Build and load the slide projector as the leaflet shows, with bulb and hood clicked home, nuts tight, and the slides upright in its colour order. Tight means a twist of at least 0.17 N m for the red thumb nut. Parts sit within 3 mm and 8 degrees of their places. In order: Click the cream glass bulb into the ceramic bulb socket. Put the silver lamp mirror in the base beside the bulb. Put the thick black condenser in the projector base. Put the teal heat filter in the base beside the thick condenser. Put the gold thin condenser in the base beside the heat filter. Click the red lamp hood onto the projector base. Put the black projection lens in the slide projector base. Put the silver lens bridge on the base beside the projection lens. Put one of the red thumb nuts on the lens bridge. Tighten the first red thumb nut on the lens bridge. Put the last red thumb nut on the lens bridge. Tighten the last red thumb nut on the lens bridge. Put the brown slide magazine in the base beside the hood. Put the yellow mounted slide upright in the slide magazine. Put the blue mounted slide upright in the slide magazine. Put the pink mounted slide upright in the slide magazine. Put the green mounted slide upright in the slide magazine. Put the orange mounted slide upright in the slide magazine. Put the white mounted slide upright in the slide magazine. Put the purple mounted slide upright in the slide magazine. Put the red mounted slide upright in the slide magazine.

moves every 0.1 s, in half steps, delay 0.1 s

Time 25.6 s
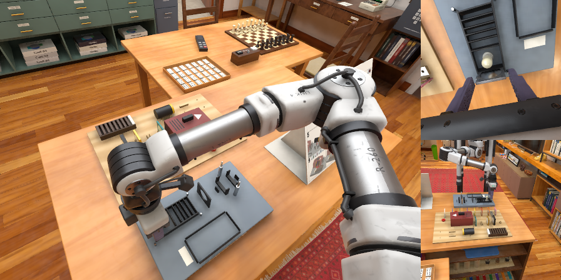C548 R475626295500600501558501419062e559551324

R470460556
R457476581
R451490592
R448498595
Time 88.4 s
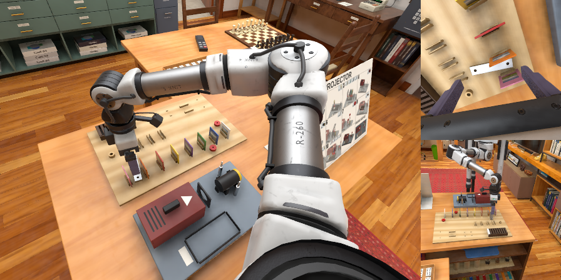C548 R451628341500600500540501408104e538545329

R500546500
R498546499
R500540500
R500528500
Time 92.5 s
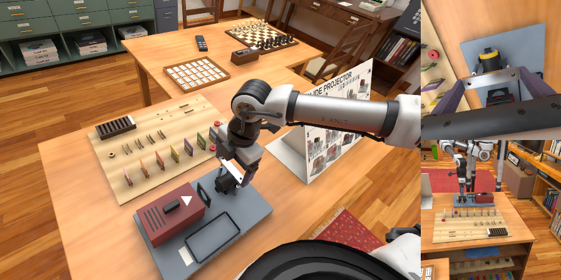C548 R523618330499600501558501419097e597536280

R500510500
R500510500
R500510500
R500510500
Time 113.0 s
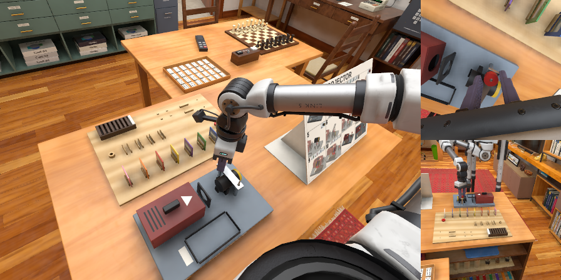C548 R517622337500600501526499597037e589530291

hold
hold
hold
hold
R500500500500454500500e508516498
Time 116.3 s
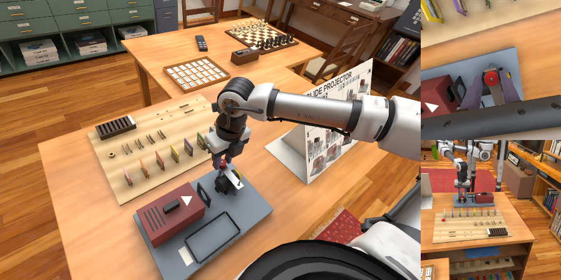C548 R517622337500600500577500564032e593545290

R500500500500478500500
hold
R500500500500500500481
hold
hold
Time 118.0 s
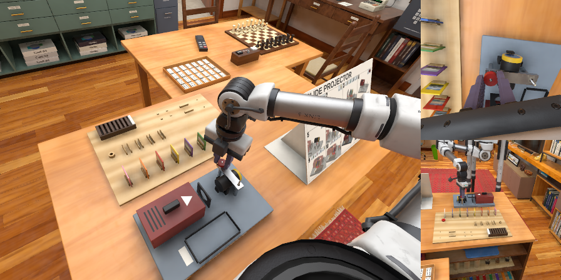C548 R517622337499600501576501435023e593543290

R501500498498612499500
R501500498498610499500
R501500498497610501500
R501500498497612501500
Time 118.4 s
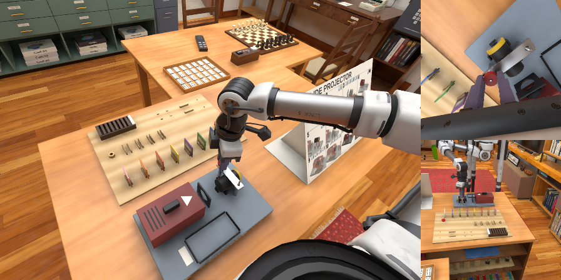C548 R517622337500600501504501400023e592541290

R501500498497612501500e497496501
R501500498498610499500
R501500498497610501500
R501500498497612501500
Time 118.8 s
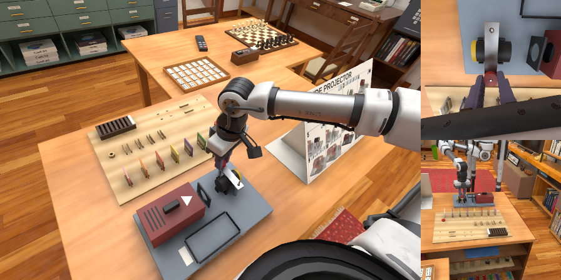C548 R517622337499600501428500430023e592539290

R501500498498612499500
R499500497498610499500
R499500497498610499500e500494500
R501500498497610501500
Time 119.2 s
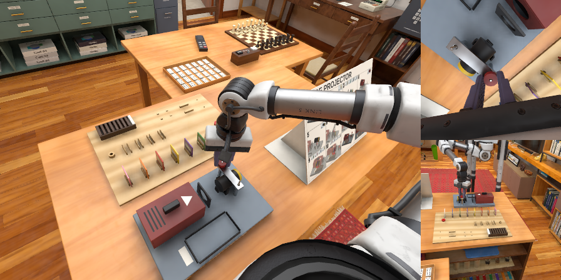C548 R517622337499600501400499506023e591537290

R501500498497612501500
R501500498498612499500
R499500497498610499500
R499500497498610499500
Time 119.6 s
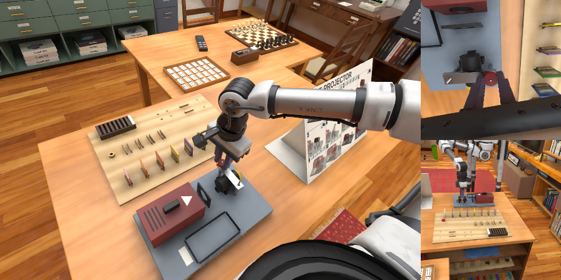C548 R517622337499600501438498578023e591535290

R499500497497612501500
R501500498497604501515
R501500498497566501509
hold
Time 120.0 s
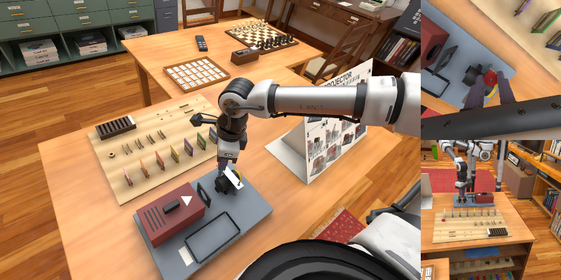C548 R517622337499600502514499599023e589531290

R500498500498504499500
hold
hold
hold
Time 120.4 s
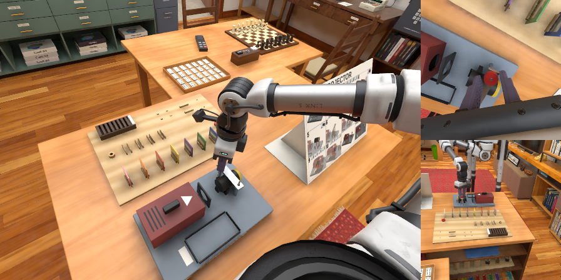C548 R517622337500600501525499597032e589531291

hold
hold
R500500500500454500500
R500500500500408500500
R500500500500390500500e510524499
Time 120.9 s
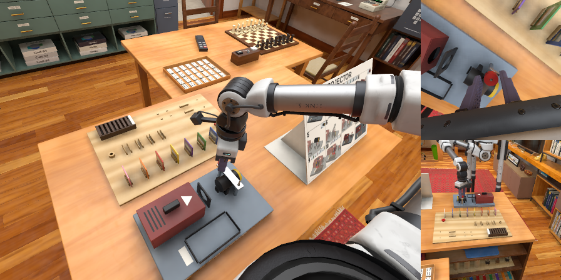C548 R517622337500600501501499600032e589531291

R500502500502390501500
R500502500502390501500
R500500500500388500500
R498500499500388500500
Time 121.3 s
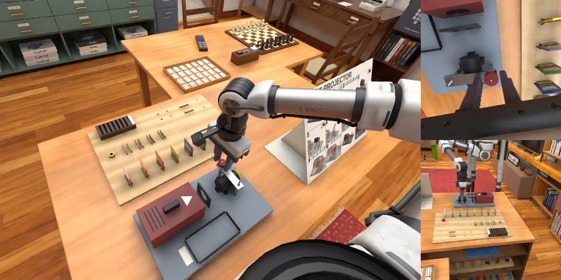C548 R517622337499600501427499569032e591535290

R500500500502388501500
R500500500502388501500
R500500500500390500500
R500500500500390500500
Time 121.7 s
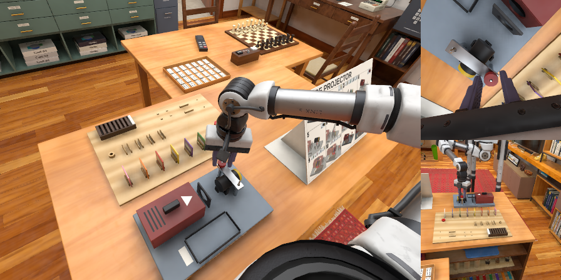C548 R517622337499600500400499491032e591537290

R500500500502390501500
R500500500502388501500
R500500500500388500500e504516500
R500500500500390500500
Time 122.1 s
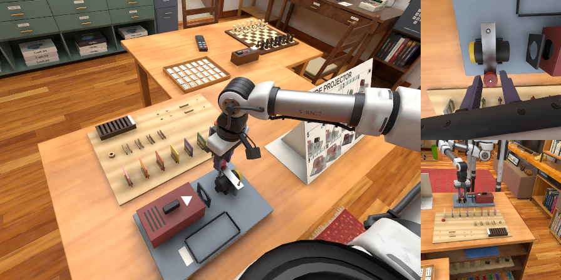C548 R517622337499600500440500420032e592539290

R500500500502390501500
R500500500502388501500
R500500500500388500500
R500500500500390500500
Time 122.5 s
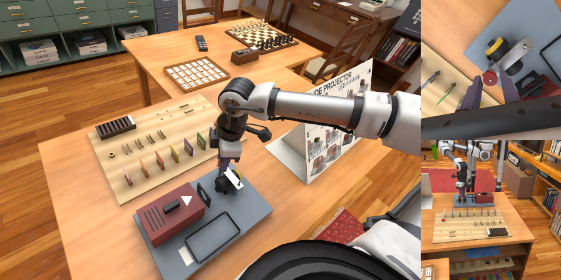C548 R517622337499600500518500402032e593542290

R500500500502390501500
R500500500502388501500
R500500500500388500500
R500500500500390500500
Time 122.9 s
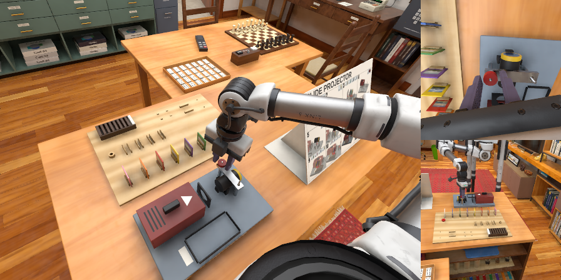C548 R517622337499600500585501448032e593543290

R500500500502390501500
R500500500502390501500e504510498
R500500500501388498500
R500500500501388498500
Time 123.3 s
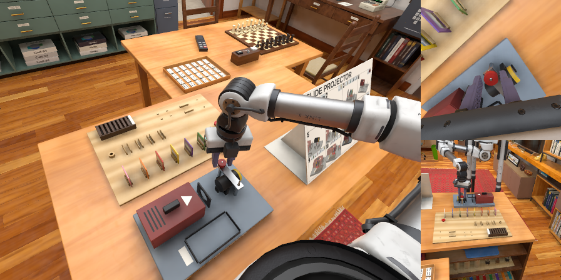C548 R517622337499600500596501528032e593545290

R500500500500396500500
R500500500500436500500
R500500500500478500500
hold
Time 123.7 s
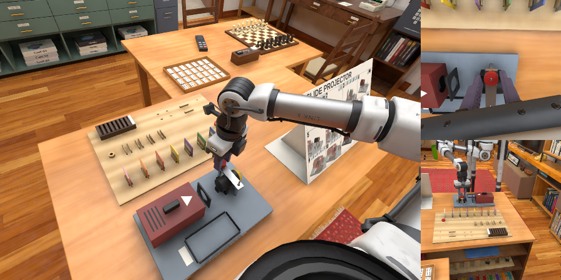C548 R517622337500600500563500577032e593545290

R500500500500500500481
hold
hold
hold
R498500499500508500500
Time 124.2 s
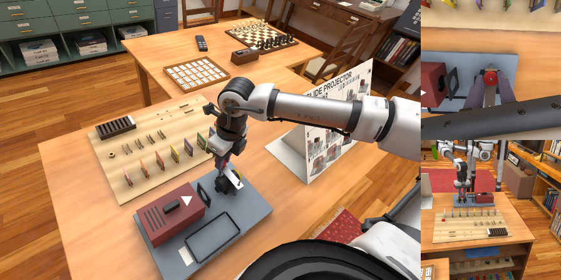C548 R517622337500600500563500578023e593545290

R498500499500546500500
R498500499500588500500e504504498
R498500499500608500500
R500500500499612502500
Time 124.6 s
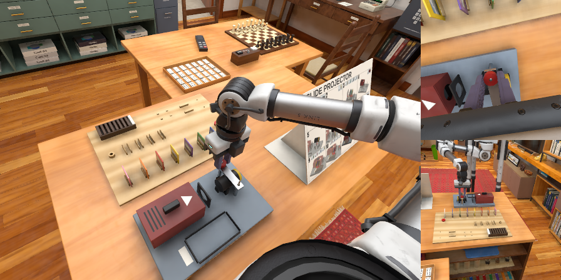C548 R517622337500600501585500552023e593545290

R500500500499612502500
R500500500498610499500
R500500500497610501500
R500500500499612502500
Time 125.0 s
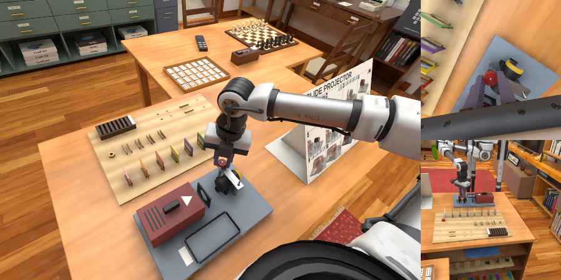C548 R517622337500600500596500472023e593544290

R500500500500612500500
R500500500500610500500
R500500500498610499500
R501500498498612499500
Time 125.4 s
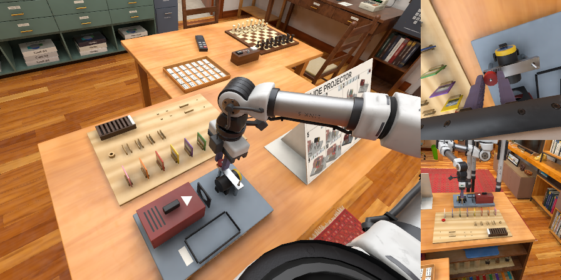C548 R517622337499600500544501410023e593543290

R501500498498612499500
R501500498498610499500e500496500
R501500498498610499500
R501500498497612501500
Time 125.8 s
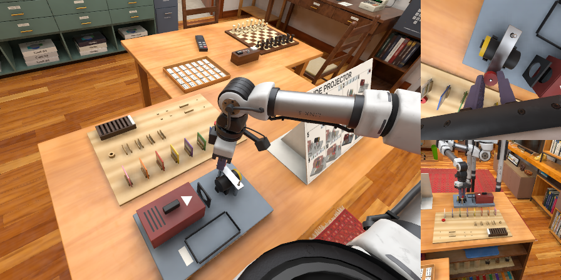C548 R517622337499600501463501407023e592541290

R501500498497612501500
R501500498497612501500
R499500497497610501500
R499500497497610501500
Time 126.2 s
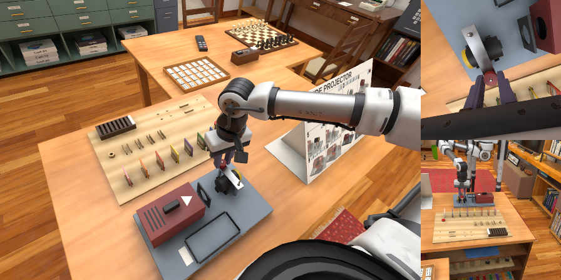C548 R517622337499600502406500466023e592539290

R499500497497612501500
R499498497497612501500
R499498497497610501500
R499498497497610501500e497492501
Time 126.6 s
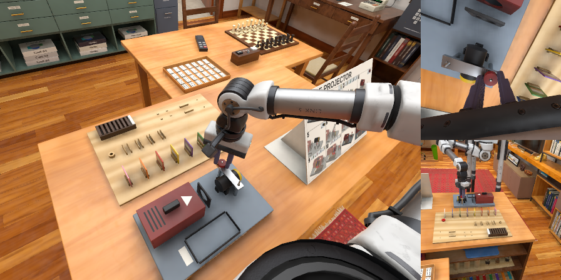C548 R517622337500600501412499547023e591536290

R499498497497610501500
R499498497497612501500
R499498497497612501500
R499498497498604499515
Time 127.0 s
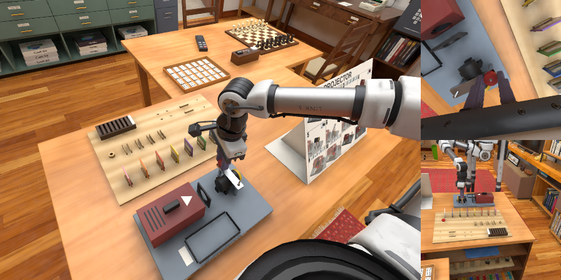C548 R517622337499600501475499597023e590533291

R499498497498566499509
hold
R499498497499504502500
hold
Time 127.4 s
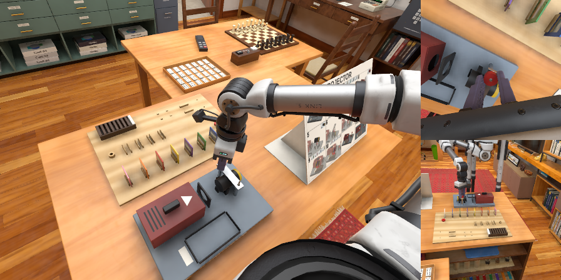C548 R517622337500600501525499597030e589531291

hold
hold
hold
hold
R500500500500458500500
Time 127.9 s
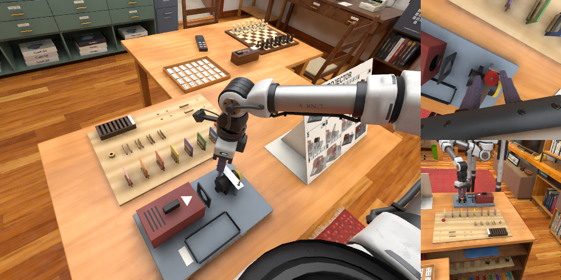C548 R517622337499600501525500597032e589531290

R500500500500414500500e507518500
R502500501500398500500
R500502500502396501500
R499500502503396499500
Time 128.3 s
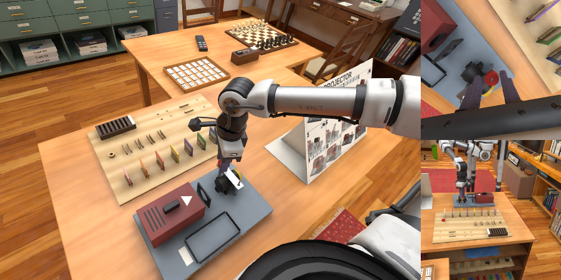C548 R517622337499600500475500597032e590534290

R500500500503396499500
R500500500500398500500
R500500500500398500500
R499500502500396500500
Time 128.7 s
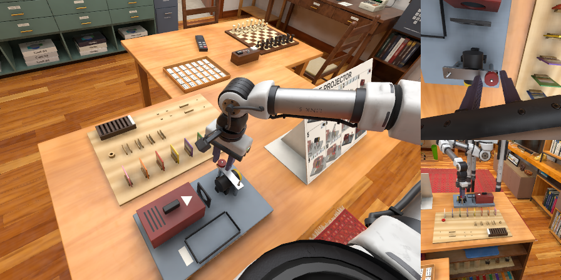C548 R517622337499600500414499551032e591536290

R500500500502396501500e506516497
R500500500502398501500
R500500500500398500500
R500500500500396500500
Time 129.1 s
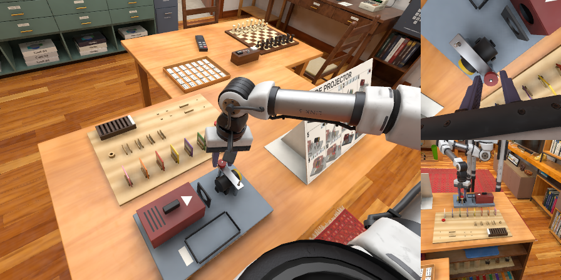C548 R517622337499600501403499477032e592539290

R500500500502396501500
R500500500502396501500
R500500500500398500500
R500500500500398500500
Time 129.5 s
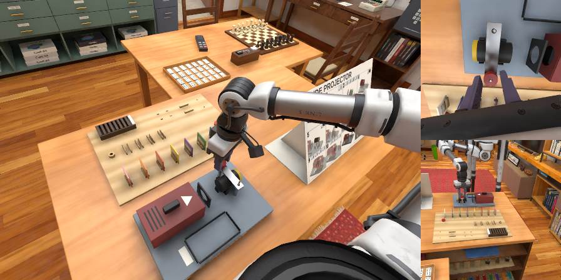C548 R517622337499600500448500415032e592540290

R498500499502396501500
R500500500502396501500e503514499
R500500500500398500500
R500500500500398500500
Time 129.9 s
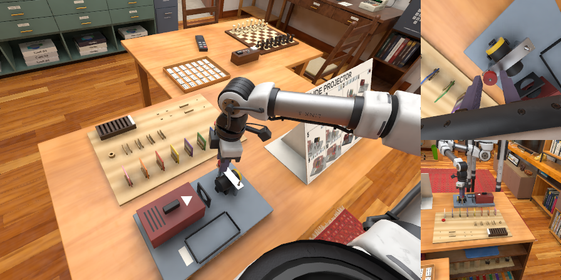C548 R517622337499600501522501403032e593542290

R500500500500396500500
R500500500502396501500
R500500500502404501500
R500500500500440500500
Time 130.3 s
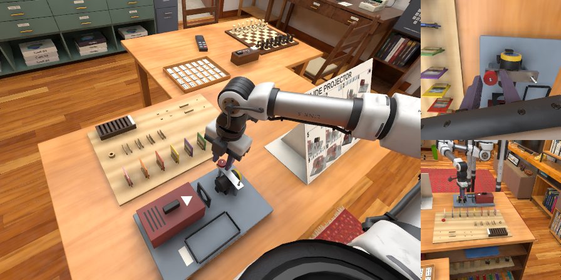C548 R517622337499600500584501446032e593544290

hold
hold
R500500500500500500480
hold
